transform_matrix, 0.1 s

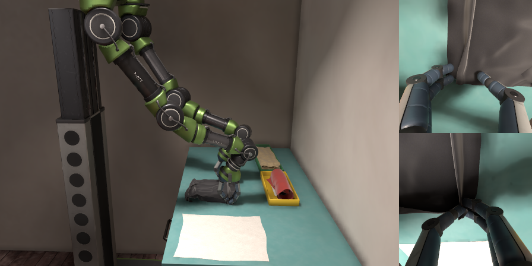R 520 -103 817, 2 0 -100, 100 1 2, 0, tips 0 -8 145, 12 2 146, -12 4 146. L 513 97 827, 1 0 -100, -100 0 -1, 43, tips 0 31 145, 12 -30 147, -12 -30 147. Base. Camera 469 -1394 1491, -6 96 -28, 100 6 -1
right matrix: -0.007 1.000 0.018 0.520 1.000 0.007 0.001 -0.103 0.001 0.018 -1.000 0.817; gripper: 0.000; thumb: 0.000 -0.008 0.145; index: 0.012 0.002 0.146; middle: -0.012 0.004 0.146
left matrix: 0.005 -1.000 0.006 0.513 -1.000 -0.005 0.003 0.097 -0.003 -0.006 -1.000 0.827; gripper: 0.043; thumb: 0.000 0.031 0.145; index: 0.012 -0.030 0.147; middle: -0.012 -0.030 0.147
base: 0.000 0.000 0.000

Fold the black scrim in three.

right matrix: -0.007 1.000 0.019 0.520 1.000 0.007 0.002 -0.103 0.002 0.019 -1.000 0.815; thumb: 0.000 0.015 0.132; index: 0.012 -0.016 0.137; middle: -0.012 -0.013 0.137
left matrix: 0.004 -1.000 0.005 0.514 -1.000 -0.004 0.002 0.097 -0.002 -0.005 -1.000 0.826; gripper: 0.041; thumb: 0.000 0.029 0.145; index: 0.012 -0.028 0.147; middle: -0.012 -0.028 0.147
